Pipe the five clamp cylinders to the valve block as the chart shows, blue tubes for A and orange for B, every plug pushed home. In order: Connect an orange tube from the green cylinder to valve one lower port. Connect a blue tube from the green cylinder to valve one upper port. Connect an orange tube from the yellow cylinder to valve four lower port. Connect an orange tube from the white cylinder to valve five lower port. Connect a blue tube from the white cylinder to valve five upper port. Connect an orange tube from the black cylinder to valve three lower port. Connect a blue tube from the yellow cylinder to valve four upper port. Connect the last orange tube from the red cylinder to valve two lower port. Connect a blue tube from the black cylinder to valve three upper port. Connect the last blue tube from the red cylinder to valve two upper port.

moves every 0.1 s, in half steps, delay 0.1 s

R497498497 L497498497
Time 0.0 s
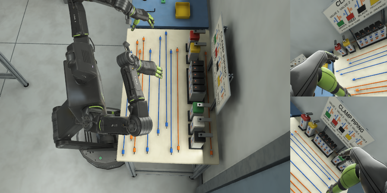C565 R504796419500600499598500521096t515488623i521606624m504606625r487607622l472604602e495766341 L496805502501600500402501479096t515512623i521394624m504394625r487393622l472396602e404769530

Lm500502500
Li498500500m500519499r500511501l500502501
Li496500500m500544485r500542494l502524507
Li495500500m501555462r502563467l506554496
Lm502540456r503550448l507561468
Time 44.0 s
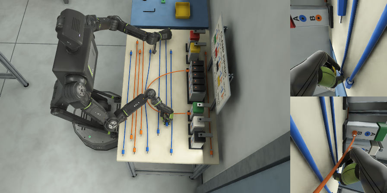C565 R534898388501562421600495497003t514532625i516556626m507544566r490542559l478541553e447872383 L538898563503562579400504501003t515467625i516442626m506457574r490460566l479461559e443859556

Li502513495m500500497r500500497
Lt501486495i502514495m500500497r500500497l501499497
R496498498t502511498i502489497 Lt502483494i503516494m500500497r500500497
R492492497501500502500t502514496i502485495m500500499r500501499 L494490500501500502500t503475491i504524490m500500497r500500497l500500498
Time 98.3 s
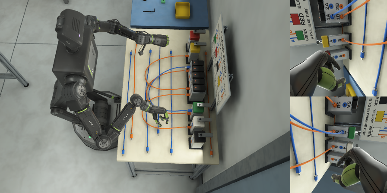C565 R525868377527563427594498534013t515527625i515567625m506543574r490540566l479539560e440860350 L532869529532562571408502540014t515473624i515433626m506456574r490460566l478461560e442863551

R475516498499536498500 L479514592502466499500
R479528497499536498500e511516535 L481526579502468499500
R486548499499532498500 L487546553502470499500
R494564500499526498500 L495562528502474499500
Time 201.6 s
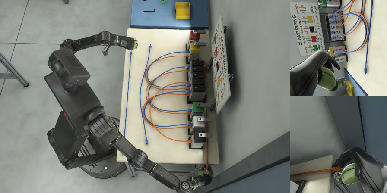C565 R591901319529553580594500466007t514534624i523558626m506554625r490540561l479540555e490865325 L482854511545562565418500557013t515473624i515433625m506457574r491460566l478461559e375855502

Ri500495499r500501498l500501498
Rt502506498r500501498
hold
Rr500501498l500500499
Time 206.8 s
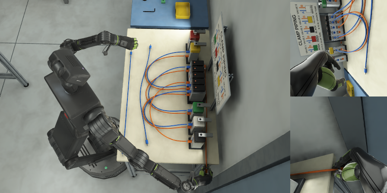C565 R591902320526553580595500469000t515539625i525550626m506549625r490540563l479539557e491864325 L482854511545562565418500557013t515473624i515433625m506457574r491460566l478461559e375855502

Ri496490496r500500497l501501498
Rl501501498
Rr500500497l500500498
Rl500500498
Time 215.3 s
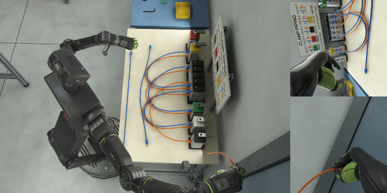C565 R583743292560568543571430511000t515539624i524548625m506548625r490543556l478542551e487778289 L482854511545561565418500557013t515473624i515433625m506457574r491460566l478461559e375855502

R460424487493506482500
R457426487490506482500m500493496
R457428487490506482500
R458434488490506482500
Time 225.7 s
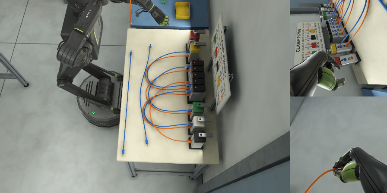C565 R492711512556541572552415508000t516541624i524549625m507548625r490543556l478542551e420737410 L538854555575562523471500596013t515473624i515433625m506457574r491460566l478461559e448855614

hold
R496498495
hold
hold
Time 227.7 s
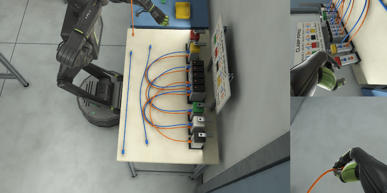C565 R492711511556541572552415508000t516541624i524549625m507548625r490543556l478542551e420737410 L538854555575562523471500596013t515473624i515433625m506457574r491460566l478461559e448855614

hold
hold
hold
R497504500
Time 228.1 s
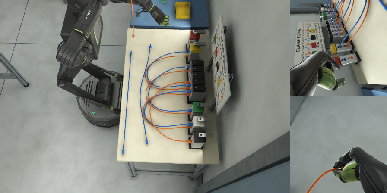C565 R492711511556541572552415508000t516541624i524549625m507548625r490543556l478542551e420737410 L538854555575562523471500596013t515473624i515433625m506457574r491460566l478461559e448855614

R497510500498500501500
R497518500
R496526498497500503500
R496538495497500503500
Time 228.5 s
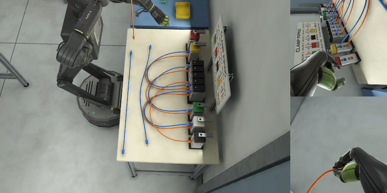C565 R492715511556542572552415509000t516541624i524549625m507548625r490543556l478542551e420738409 L538854555575562523471500596013t515473624i515433625m506457574r491460566l478461559e448855614

R496546493497500503500
R496550480494500502500
R496552464493500504500
R496552446491500505500
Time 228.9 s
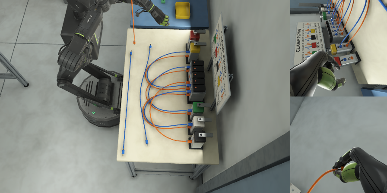C565 R492724509555545570554416511000t516541624i524549625m507548625r490543556l478542551e421740405 L538854555575562523471500596013t515473624i515433625m506457574r491460566l478461559e448855614

R494550431490500506500e474542448
R492550417491502505500
R493552409492502507500
R493554406495504507500
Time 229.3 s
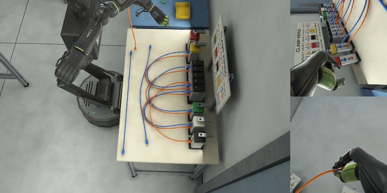C565 R491736495554552567557420516000t516541624i524549625m507548625r490543556l478542551e416750394 L538854555575562523471500596013t515473624i515433625m506457574r491460566l478461559e448855614

R494554407499504508500
R496556409502506509500
R496558409502506509500
R496558409502506509500
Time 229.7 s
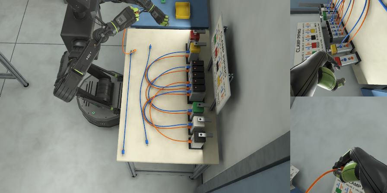C565 R490750472553555565563424514000t516541624i524549625m507548625r490543556l478542551e410776378 L538854555575562523471500596013t515473624i515433625m506457574r491460566l478461559e448855614

R496560412503506510500
R494562413503506510500
R492564414503506510500
R492566417503504510500e498636504
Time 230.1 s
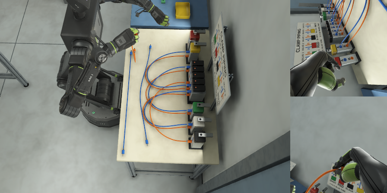C565 R489764452551557565569428509000t516541624i524549625m507547625r490543556l478542551e410806373 L538854555575562523471500596013t515473624i515433625m506457574r491460566l478461559e448855614

R492568420503504510500
R489570420503504510500
R488570421503504510500
R491572421502504511500
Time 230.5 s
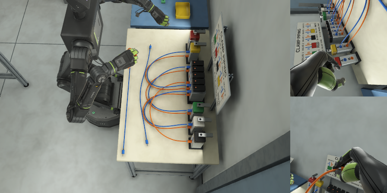C565 R487777437549558566573432505000t516541624i524549625m507547625r490543556l478542551e410828376 L538854555575562523471500596013t515473624i515433625m506457574r491460566l478461559e448855614

R492572423502504511500i497490496
R489572423502502511500
R490574424502500511500e478550532
R492576426499498511500e475536526
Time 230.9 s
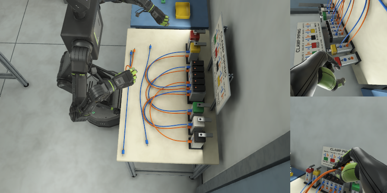C565 R485794419546559566578438502000t516540624i524549625m507547625r490543556l478542551e407846385 L538854555575562523471500596013t515473624i515433625m506457574r491460566l478461559e448855614

R491578428498498513500t501518493
R491580428499496514500
R493580430497494515500
R494580431497494515500
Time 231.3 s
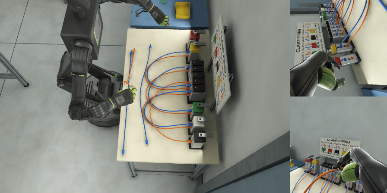C565 R483811403539563567583445503000t516540624i524548625m507547625r490543556l478542551e402853390 L538854555575561523471500596013t515473624i515433625m506457574r491460566l478461559e448855614

R494580431497494515500
R492580433497494515500
R492580433496494514500
R492582436497496515500
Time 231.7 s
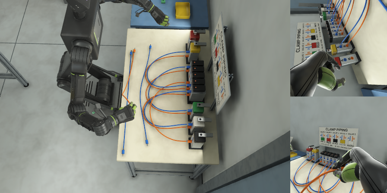C565 R481832386527568569589455509000t516540624i524548625m507547625r490543556l478542551e401852390 L538854555575561523471500596013t515473624i515433625m506457574r491460566l478461559e448855614

R494584437496498517500
R495588441496500517500
R496590446497502518500
R497592450496506520500e505484488
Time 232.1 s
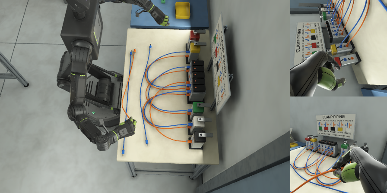C565 R480851372518571568593466511000t516540624i524548625m507547625r490543556l478542551e403849387 L538854555575561523471500596013t515473624i515433625m506457574r491460566l478461559e448855614

R498592454496508520500e508486491
R496592459494510521500e515488490
R497590460494510521500
R499586462496510520500
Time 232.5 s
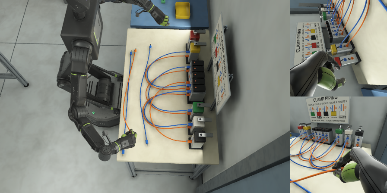C565 R479869363512574566598479507000t516540624i524549625m507547625r490543556l478542551e405847386 L538854555575561523471500596013t515473624i515433625m506457574r491460566l478461559e448855614

R497578466494510518500
R498568473494510518500
R497558479495508515500
R498546486495506512500
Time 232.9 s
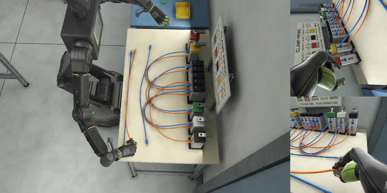C565 R479889355505577564600494499000t516540624i524549625m507547625r490543556l478542551e414845384 L538854555575561523471500596013t515473624i515433625m506457574r491460566l478461559e448855614

R499534490495504510500
R499520496
R497512497498502501500
R497504500498502501500
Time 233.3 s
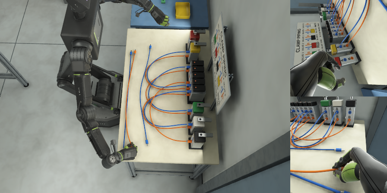C565 R479896352502578562600500497000t516540624i524549625m507547625r490543556l478542551e418844384 L538854555575562523471500596013t515473624i515433625m506457574r491460566l478461559e448855614

hold
R498502501
hold
hold
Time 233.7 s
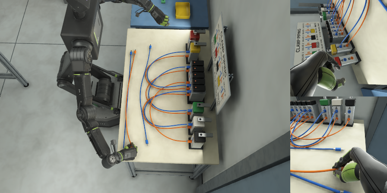C565 R479896352502579562600500496000t516540624i524549625m507547624r490543556l478542551e418844384 L538854555575561523471500596013t515473624i515433625m506457574r491460566l478461559e448855614

R498498501
hold
hold
hold
R498496501
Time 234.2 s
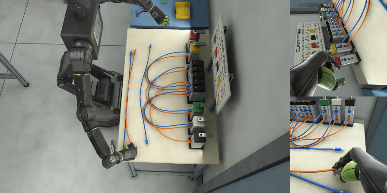C565 R479896352502579561600501496000t516540624i524549625m507547624r490543556l478542551e418844384 L538854555575561523471500596013t515473624i515433625m506457574r491460566l478461559e448855614

hold
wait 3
Rt501514495i497494498m499496498r500500501l500500501
Rt500501498i500507501m499507500r500498503l501498503
Rt499488500i501516501m500518502r500497508l501497505
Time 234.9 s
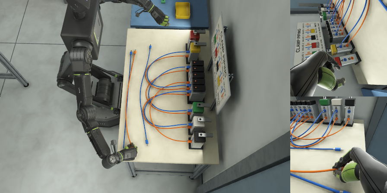C565 R479896352502579561600500496000t516540624i524549625m507547624r490543557l478542551e418844384 L538854555575561523471500596013t515473624i515433625m506457574r491460566l478461559e448855614

Rt499485500i501519501m501518501r500498505l501498507
Rt500485501i500517500m500516501
Rt500493500i499508498m499512500r500500502
Ri499502499m499508500l500500502
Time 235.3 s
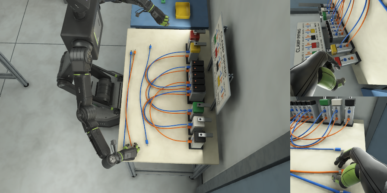C565 R479896352502579562600500496028t515525624i524569627m507567625r490540563l479539558e418844384 L538854555575562523471500596013t515473624i515433625m506457574r491460566l478461559e448855614

Rm499506500r500500502
Rr500500502
Rm499502501
hold
Rm500500501
Rm500500501
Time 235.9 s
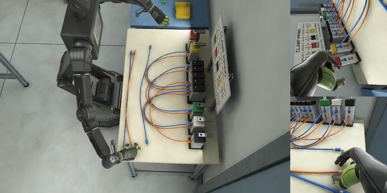C565 R479896352502579561600500496031t515524624i524569626m506572625r490540566l478539560e418844384 L538854555575561523471500596013t515473624i515433625m506457574r491460566l478461559e448855614

hold
Rm500499501
R498500504
R498490504m500499501
R497474505m500499501
R497458503m500499500
R498450501m500499499
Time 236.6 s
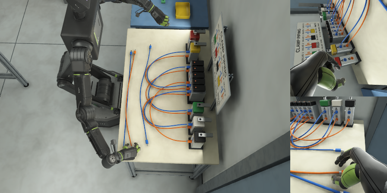C565 R479894352502579562600501496031t515524624i524569626m506571626r490540566l478539560e416844384 L538854555575562523471500596013t515473624i515433625m506457574r491460566l478461559e448855614

R500462503
R500482503
R498494501
R498496501
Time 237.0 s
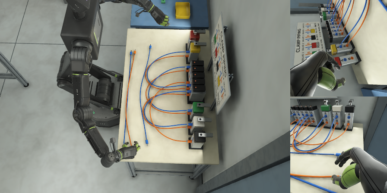C565 R479887352502579561600501496030t515524624i524569626m506570625r490540566l478539560e413843383 L538854555575561523471500596013t515473624i515433625m506457574r491460566l478461559e448855614

hold
Rt500499501i500503501m500499499
Rt500491502i499512502m499489492
Rt500478502i496525501m499476475
Rt500470499i496530498m500477461
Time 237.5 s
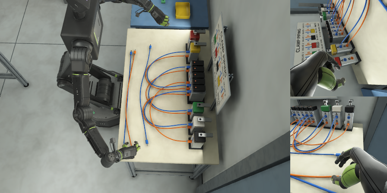C565 R479887352502579561600501496033t515521625i523573627m506566623r490540566l478539560e413843383 L538854555575561523471500596013t515473624i515433625m506457574r491460566l478461559e448855614

Rt500473497i494523496m501489463
Ri495512497m501497478
Rm501498491
Rm500499495
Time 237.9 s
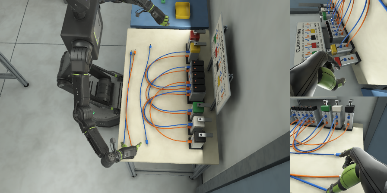C565 R479887352502579561600501496070t515490624i517605624m506544579r490540566l478539560e413843383 L538854555575562523471500596013t515473624i515433625m506457574r491460566l478461559e448855614

Rt500502500i499499500
R498496507497500500500t500516501i499488501
R498494513492500499500t500516501i500488501
R498494523483500499500t500514501i500489500
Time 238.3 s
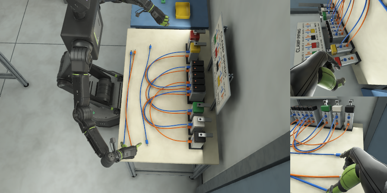C565 R479887352502579561600501496064t515493624i515600625m506543575r490540566l478539560e412843383 L538854555575562523471500596013t515473624i515433625m506457574r491460566l478461559e448855614

R500492534474500501500t500513500i500490499
R500488543469500500500t500514500i500489500
R498486547466502500500t500513500i500488500
R499488548463502500500t500511500i500488500
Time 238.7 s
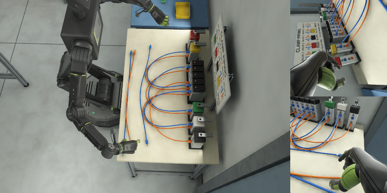C565 R479886359502590543600500496033t515514624i515582625m506543574r490540566l478539560e397848388 L538854555575562523471500596013t515473624i515433625m506457574r491460566l478461559e448855614

R499490548463500500500t500509500i500488500
R499490548466500500500t500501500i500495500e455502518
R500490550466500500500t500503499i500494499m500500499l500500499
R500490550465500499500t500503500i500496500m500501500l501500500
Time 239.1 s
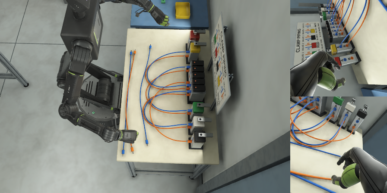C565 R479885367501598520600500494019t515523625i515571625m506543574r490540566l478539560e389850391 L538854555575561523471500596013t515473624i515433625m506457574r491460566l478461559e448855614

R500492550464500501500
R500492550464500501500t500500501i500499500m500500501
R502492548464498501500t501508498i501492498m500500499r500500499l500500499
R501494547464500501500t500502500i500498500m500499500r500500501l499500500
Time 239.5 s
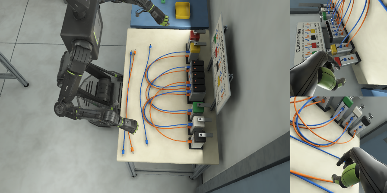C565 R479883377500599489600499494015t515525625i515567625m506544574r490540566l479539560e382851395 L537854555575561523471500596013t515473624i515433625m506457574r491460566l478461559e448855614

R499494548466500500500t500508498i500494499m500500499r500500499l500500499
R499494548466500500500t499497501i499503501m500500501r500500501l500500501
R499494545464500501500
R499496545463500500500
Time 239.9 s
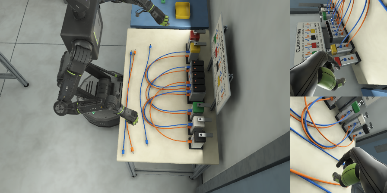C565 R479883385500594467600498494007t515531623i516563625m506543573r490540565l479539559e381853398 L537854555575561523471500596013t515473624i515433625m506457574r491460566l478461559e448855614

R501496547463500500500t500498500
R502496546464500501500e526522506
R501496544464502501500e529522507
R500496543464502501500e530528514
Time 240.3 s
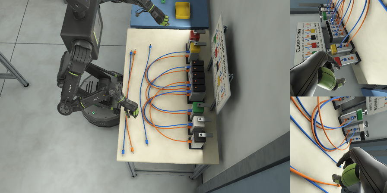C565 R479881394499582443600497494013t515527624i515566625m506543574r490540566l478539560e385858400 L537854555575561523471500596013t515473624i515433625m506457574r491460566l478461559e448855614

R498496541464500501500
R500498534472500501500
R500498524482500500500
R499498511490500501500
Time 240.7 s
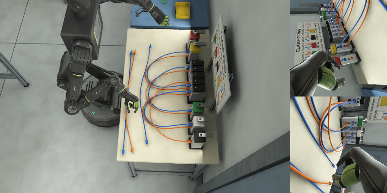C565 R479880403498564423600496494013t515527624i515566625m506543574r490540566l478539560e392864405 L538854555575562523471500596013t515473624i515433625m506457574r491460566l478461559e448855614

hold
hold
hold
hold
R498498501
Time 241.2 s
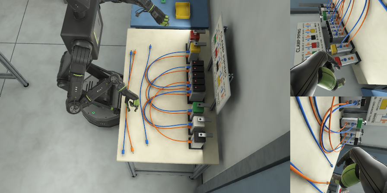C565 R479880403498562422600497495013t515527624i515566625m506543574r490540566l478539560e392865405 L538854555575561523471500596013t515473624i515433625m506457574r491460566l478461559e448855614

R500498503
hold
hold
hold
B500496500
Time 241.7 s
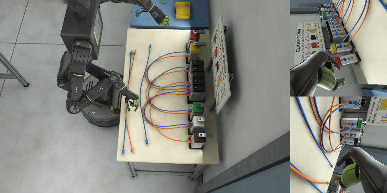C565 R480880404498562422600497495013t515527624i515566625m506543574r490540566l478539560e392865406 L538854555575562523471500596013t515473624i515433625m506457574r491460566l478461559e448855614

B500487501
B500475501
R499504490500500500500 B500463502
R498504489 B500452502
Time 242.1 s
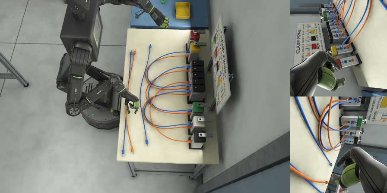C565 R479880398498562421600497495013t515527624i515566625m506543574r490540566l478539560e392865400 L537854549575562523471501596013t515473624i515433625m506457574r491460566l478461559e447855609

B501445503
B501442503
B500442503
B500444503
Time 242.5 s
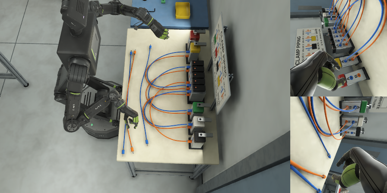C565 R479880373499562421600497496013t515527624i515566625m506543574r490540566l478539560e392865377 L536854525575561524470500595013t515473624i515433625m506457574r491460566l478461559e446855586

B500450503
B500458502
B500468502
B500480501
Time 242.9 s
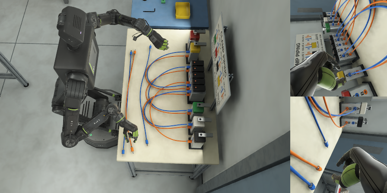C565 R479881351499562422600497496013t515527624i515566625m506543574r490540566l478539560e392865352 L534854503575561525469500595013t515473624i515433625m506457574r491460566l478461559e443855562

hold
hold
hold
hold
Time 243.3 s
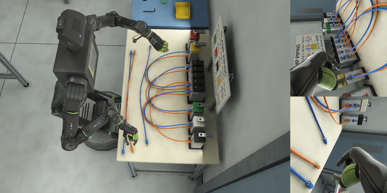C565 R479880351499562421600497497013t515527624i515566625m506543574r490540566l478539560e392865351 L534854504575562524469500595013t515473624i515433625m506457574r491460566l478461559e443855560

hold
hold
hold
hold
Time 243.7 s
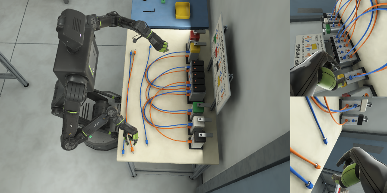C565 R479880350499562421600497497013t515527624i515566625m506543574r490540566l478539560e392865350 L534854502575561524469500595013t515473624i515433625m506457574r491460566l478461559e443855560

hold
R498498501500498500500 L490504503500494500500
R499500498 L478512505500488500500
R497502497500496500500 L461520510500478500500
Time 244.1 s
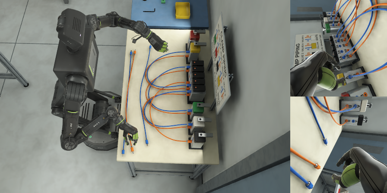C565 R479880350500562421600497497013t515527624i515566625m506543574r490540566l478539560e391865350 L532856503574562527465500594013t515473624i515433625m506457574r491460566l478461559e441857560

R499504498500492500500 L446528514499470498500
R499504498500490500500 L438532516500464497500
R496504498500490500500 L436534518502462499500
R496504498502492499500 L436536518500462500500
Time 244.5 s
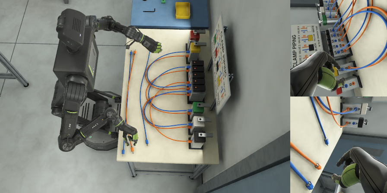C565 R479881350504562421600497503013t515527624i515566625m506543574r490540566l478539560e389863348 L521861507567561542446501584013t515473624i515433625m506457574r491460566l478461559e433862557

R499504498502492499500 L436538518499460498500
R500504497500490500500 L436544521499460498500
R499506498500490500500 L436550521500462500500
R497506497500492500500 L438548519502462499500
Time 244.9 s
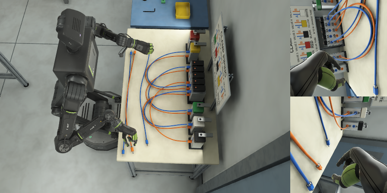C565 R479883349510562422599497511013t515527624i515566625m506543574r490540566l478539560e385858345 L505872513550562561422503562013t515473624i515433625m506457574r491460566l479461559e414872548

R499504498500492500500 L438542519502460499500
R500504497500490500500 L439534521500460500500
R500504497499490498500 L440528519500462500500
R499506498500492500500 L443526520500464500500
